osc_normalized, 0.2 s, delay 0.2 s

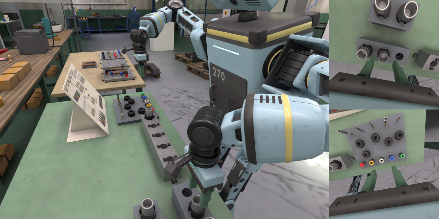R 376 -402 1059, -1 -1 -100, -1 -100 1, 43. L 401 370 983, 0 -1 -100, -1 -100 1, 49. Base. Camera 592 655 1413, -28 -83 -48, -95 32 1

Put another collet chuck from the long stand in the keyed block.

[0.000, 0.000, 0.000, 0.000, 0.000, 0.000, 0.21, 0.003, 0.002, -0.001, 0.000, 0.000, 0.000, 0.10, 0.000, 0.000, 0.000]
